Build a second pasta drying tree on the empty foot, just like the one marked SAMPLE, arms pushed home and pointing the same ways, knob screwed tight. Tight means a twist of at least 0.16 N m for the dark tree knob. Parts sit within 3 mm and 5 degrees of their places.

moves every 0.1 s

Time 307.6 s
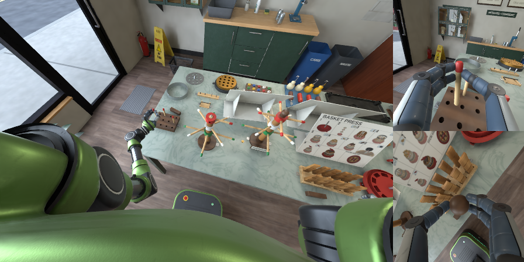C559 R698672253529584546539533414028t500477645i512522646m488522646e605644227 L430682399512505599599495488008t500513644i512487646m488489646e443656272

L562470534490519492500
L568472534488521492500
L571475530485522492500
L575481522482523491500
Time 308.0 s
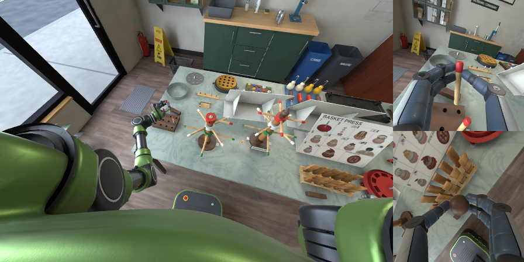C559 R698672253529584546539533414028t500477645i512522646m488522646e605644226 L454674410536517592593482467008t500513645i512487646m488489646e442654281

L578485514479524490500
L580489507476524490500
L581491502474524490500
L582491499473523491500
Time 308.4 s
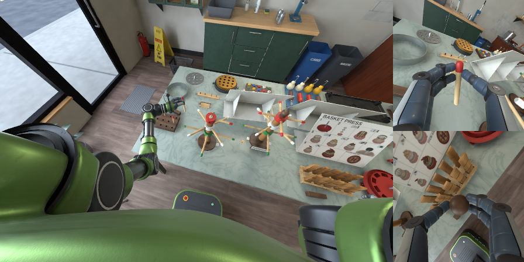C559 R698672252529584546539533414028t500477645i512522646m488522646e605644226 L482671412561535571578461452008t500513645i512487646m488489646e444650294

L581489497471523492500
L580484494469523493500
L577479490466525493500
L571473484462526494500
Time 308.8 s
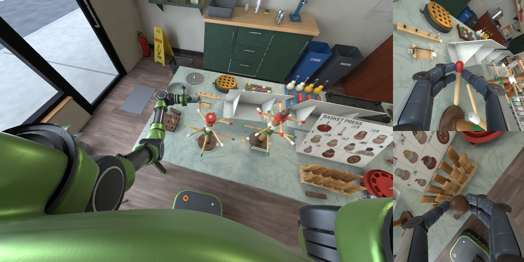C559 R698672252529584546539533414028t500477645i512522646m488522646e605644226 L510666409580549535561437452008t500513645i512487646m488489646e450642309

L564467479460526496500
L554461474459525498500
L544458471461523499500
L529463468467518500500
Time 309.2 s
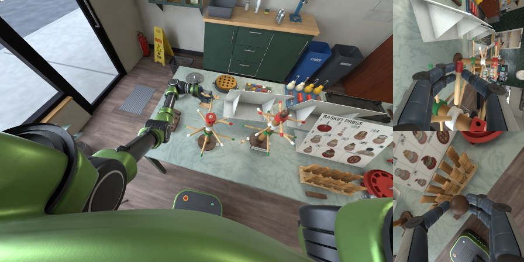C559 R698672252529584546539533414028t500477645i512522646m488522646e604644226 L528654399584553487548417471008t500513645i512487646m488489646e459628325

L516472467476513501500
L504484470486507501500
L498492476494503500500
L496498484
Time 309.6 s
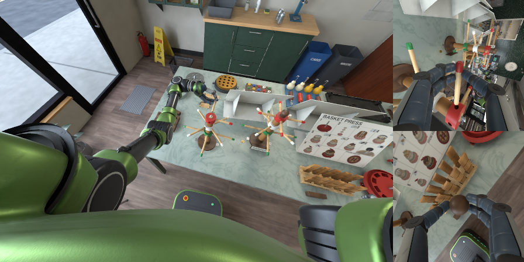C559 R698672252529584546539533414028t500477645i512522646m488522646e604644226 L530648389582551472547414481008t500513645i512487646m488489646e461629324

hold
hold
hold
Lt500493498
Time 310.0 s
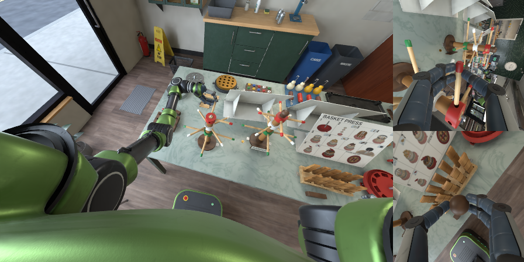C559 R698672252529584546539533414028t500477645i512522646m488522646e604644226 L530648388582550472547414481008t500513645i512487646m488489646e461631322

hold
hold
hold
L498498499
hold
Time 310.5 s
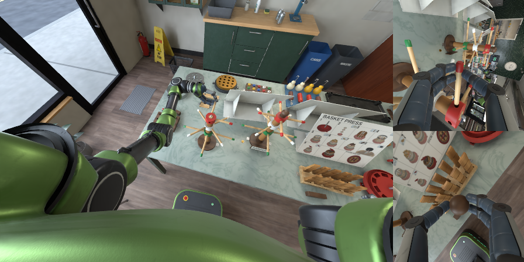C559 R698672252529584546539533414028t500477645i512522646m488522646e604644226 L530648388582550472547414481008t500514645i512488646m488490646e461631323

hold
hold
L499500497499500500500
L499501496
L498502494
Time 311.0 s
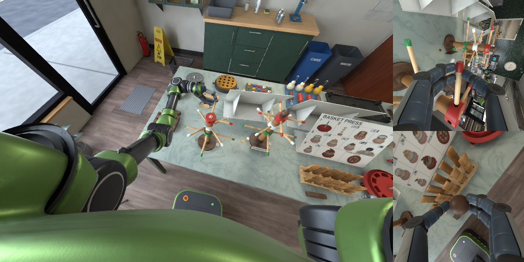C559 R698672252529584546539533414028t500477645i512522646m488522646e604644226 L530648388582550471547413482008t500514645i512488646m488490646e461631322

L497501493
L497500494
hold
hold
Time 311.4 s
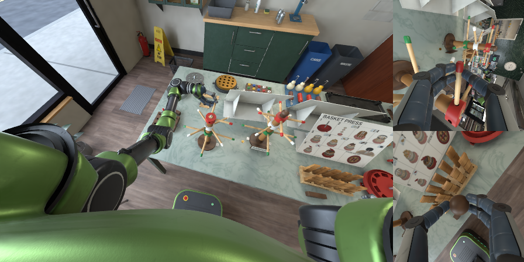C559 R698672252529584546539533414028t500477645i512522646m488522646e604644226 L530649386582550471547413482008t500514645i512488646m488490646e460632321

hold
L499499499
hold
hold
hold
L499498499
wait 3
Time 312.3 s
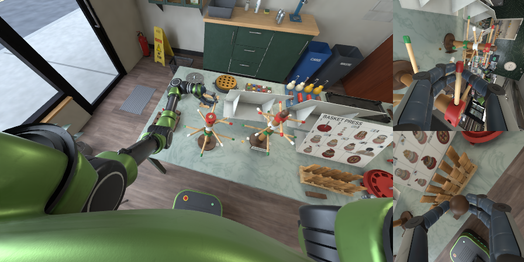C559 R698672252529584546539533414028t500477645i512522646m488522646e604644226 L530648386582550471547413482008t500514645i512488646m488490646e460632321

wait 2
L499499498
L499500498
hold
L498500498
L498499497
L498499496
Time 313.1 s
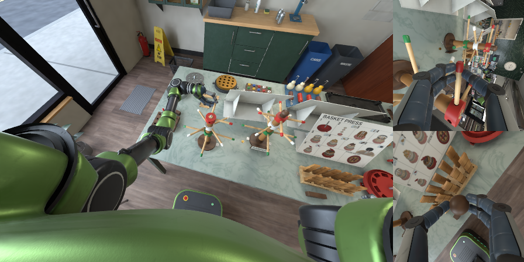C559 R698672252529584546539533414028t500477645i512522646m488522646e604644226 L530649386582550471547413482008t500514645i512488646m488490646e460633320

L498499496
L498499495499499500500
L497499495
hold
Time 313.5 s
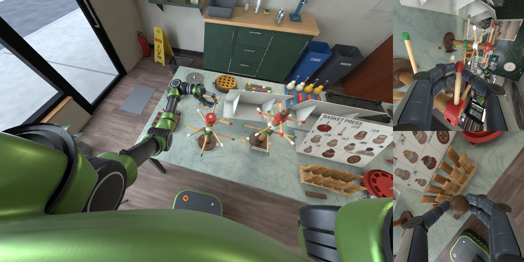C559 R698672252529584546539533414028t500477645i512522646m488522646e604644226 L530649385582550472547413483008t500514645i512488646m488489646e460634319

L498499498
hold
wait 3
L498499497500501500500
L498500495
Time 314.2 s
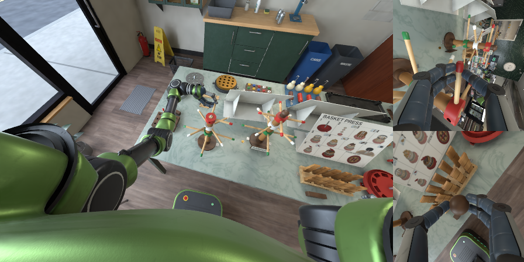C559 R698672252529584546539533414028t500477645i512522646m488522646e604644226 L529649384582550471547413483008t500514645i512488646m488489646e460634318

L497500493
L497500492500501500500
L497499492
L497499493
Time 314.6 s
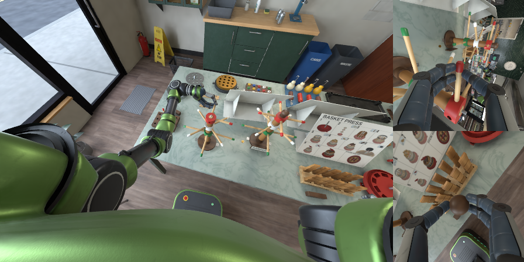C559 R698672252529584546539533414028t500477645i512522646m488522646e604644226 L529649382581550470547413483008t500514645i512488646m488490646e460636317

L498500495498500500500
L498502497496500501500
hold
hold
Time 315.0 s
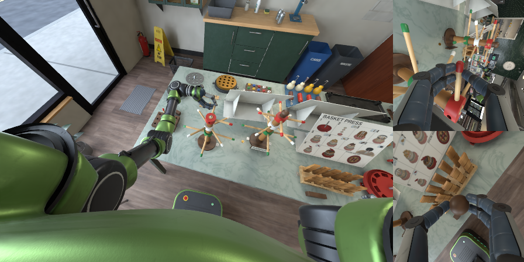C559 R698672252529584546539533414028t500477645i512522646m488522646e604644226 L529649381581550469548413485008t500514645i512488646m488490646e460636316

hold
hold
Lt500496499i500503499m500503499
L499500499t500499500i500501500m500501500
Lt500501500i500498500m500498500
